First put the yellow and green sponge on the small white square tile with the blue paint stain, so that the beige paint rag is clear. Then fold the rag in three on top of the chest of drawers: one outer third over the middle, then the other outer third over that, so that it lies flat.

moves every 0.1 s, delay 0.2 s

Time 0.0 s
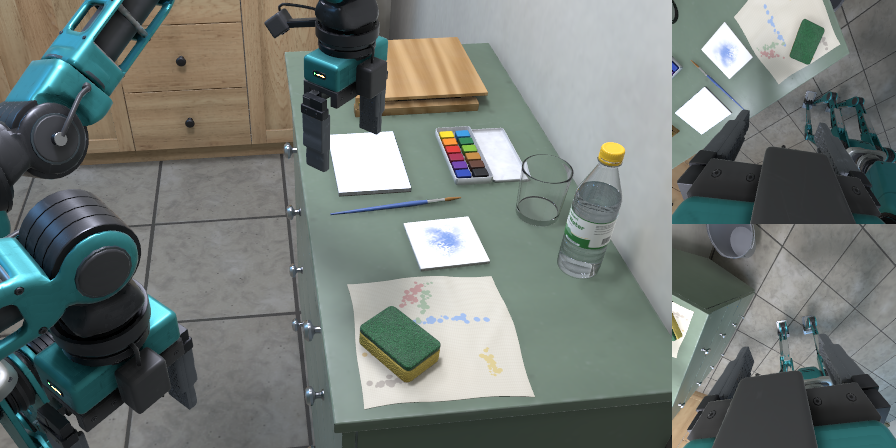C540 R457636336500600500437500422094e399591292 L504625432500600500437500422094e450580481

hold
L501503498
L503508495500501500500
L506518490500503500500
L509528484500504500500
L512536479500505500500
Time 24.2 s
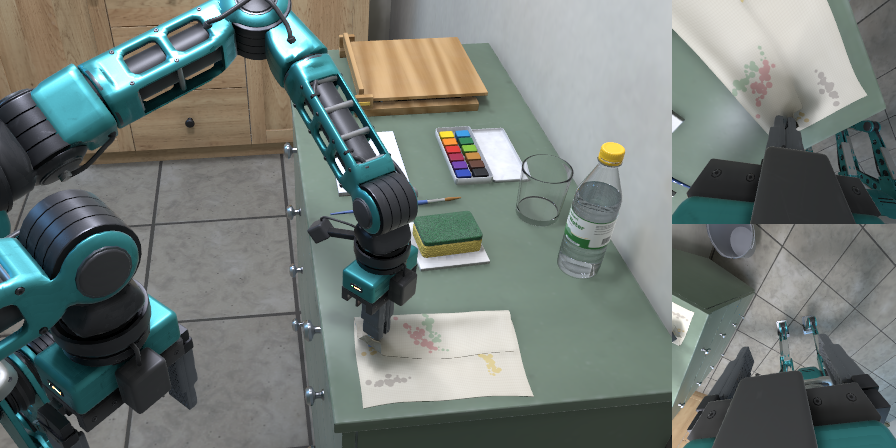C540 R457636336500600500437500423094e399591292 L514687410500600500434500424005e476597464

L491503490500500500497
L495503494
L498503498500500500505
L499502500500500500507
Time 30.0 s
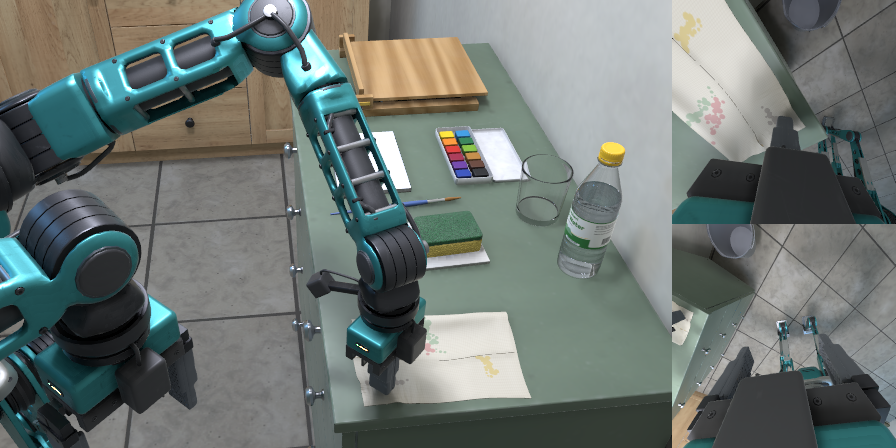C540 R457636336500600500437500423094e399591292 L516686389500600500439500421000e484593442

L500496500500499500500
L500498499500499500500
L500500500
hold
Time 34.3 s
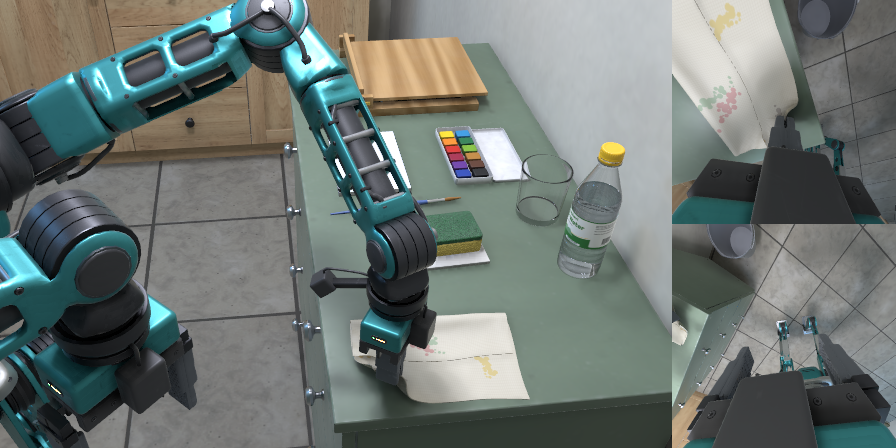C540 R457636336500600500437500423094e399591292 L518684391500600500459500409002e483591444

L504493504500482500500
L504493504500482500500
L505493505500481500500
L506493507501481500500
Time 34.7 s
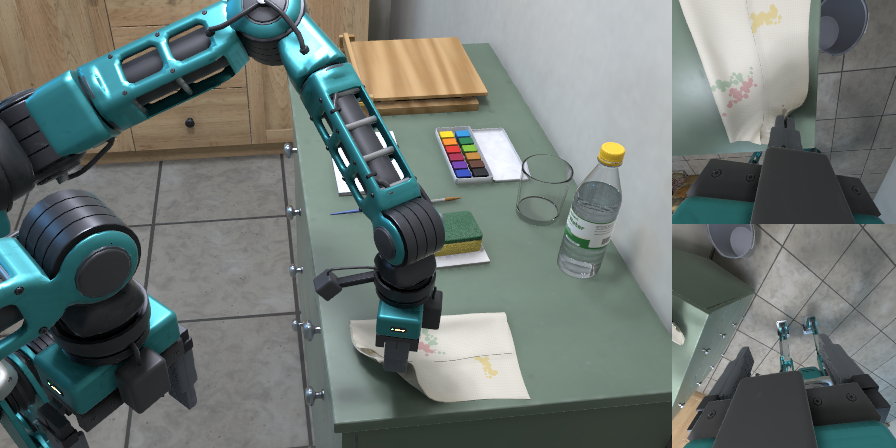C540 R457636336500600500437500423094e399591292 L520681392500600500486500401002e482589444

L506493508500482500500
L506493509500482500500
L506494512500481500500
L506493514500481500500
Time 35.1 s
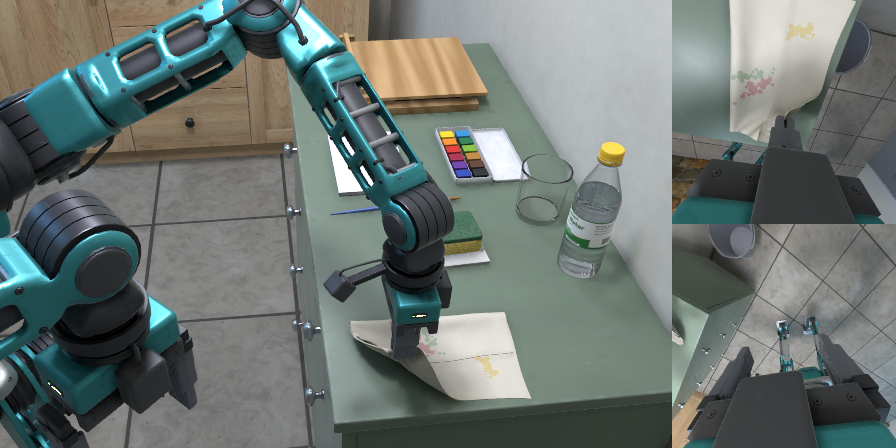C540 R457636336500600500437500422094e399591292 L522677395500600500515500401002e481588446

L504494517500482500500e494494508
L499496523500482500500e491495515
L493497528501483500500
L486500532501484500500
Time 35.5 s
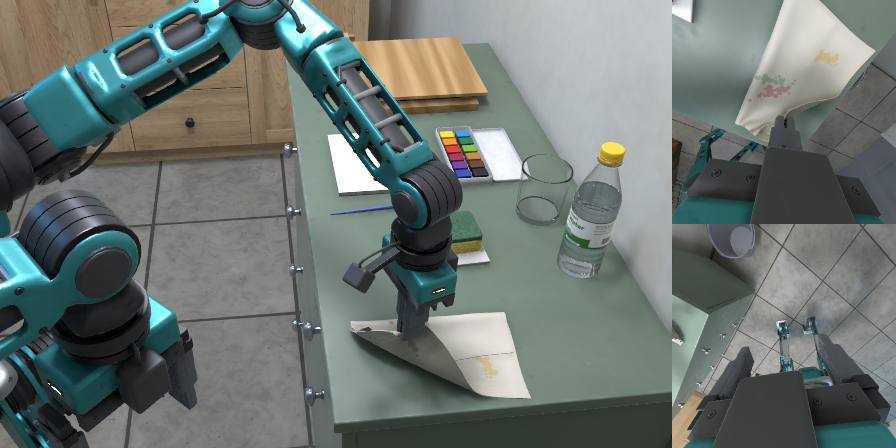C540 R457636336500600500437500422094e399591292 L525675401500600500542500409002e479586449

L483505530500485500500
L484514518500486500500
L487520505500487500500
L492519495501490500500
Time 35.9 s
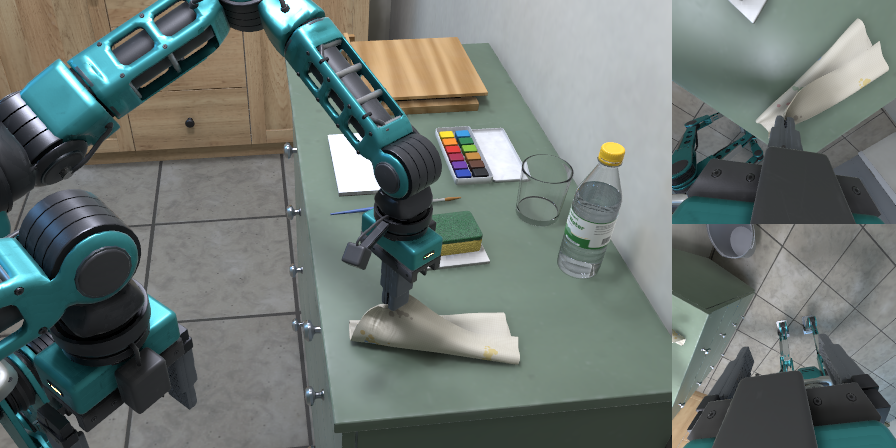C540 R457636336500600500437500423094e399591292 L520675414500600500564500423002e473586461

L496515489501493500500
L498511485
L499508484499499500500
L500506486499499500500
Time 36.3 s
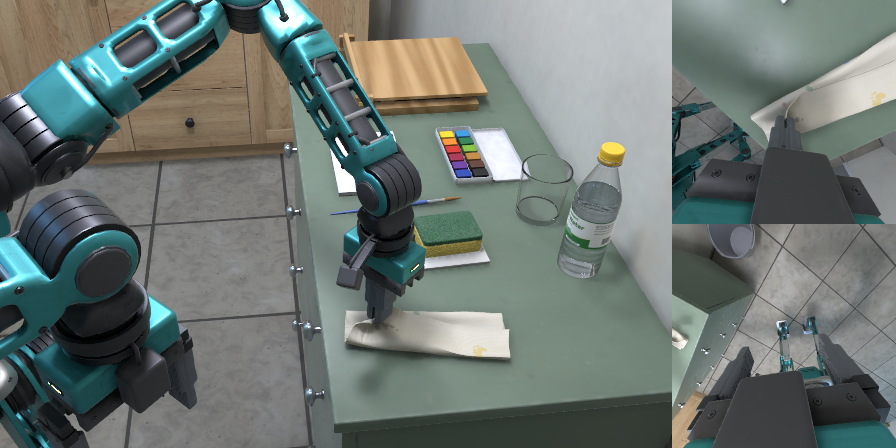C540 R457636336500600500437500422094e399591292 L516683414500600501575500434002e475587459

L500504489
L500503493
hold
L500500500500500500500
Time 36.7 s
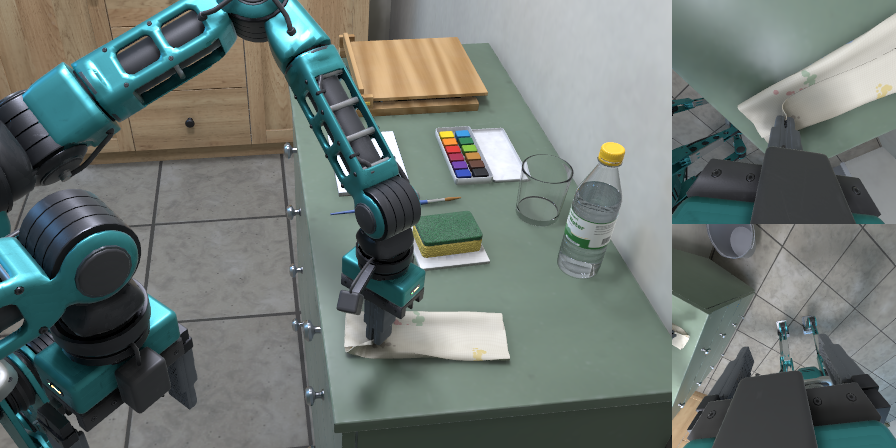C540 R457636336500600500437500422094e399591292 L515686407500600500576500435002e478587454

L500499500
L500498500
L500494500
L500489500
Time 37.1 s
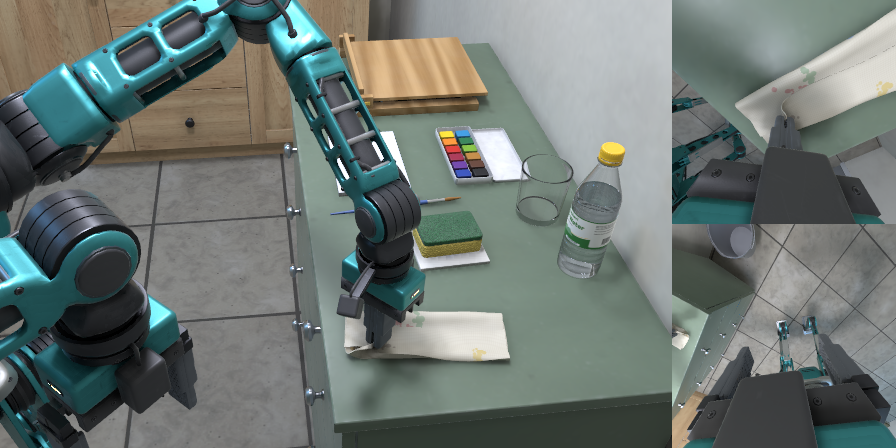C540 R457636336500600500437500423094e399591292 L515686407500600500576500435002e478587453

L501482501
L502476501
L500476502
L498480502
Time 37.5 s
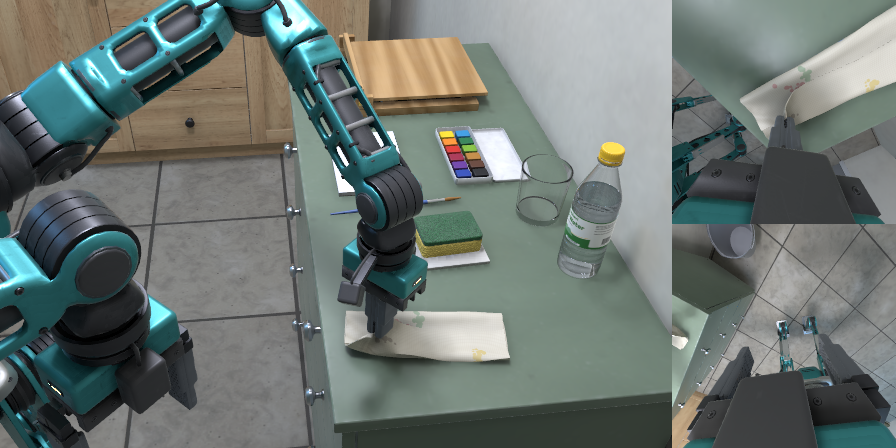C540 R457636336500600500437500423094e399591292 L516679407500600500576500435002e476586455

L496486502
L495490502
L496494501
hold
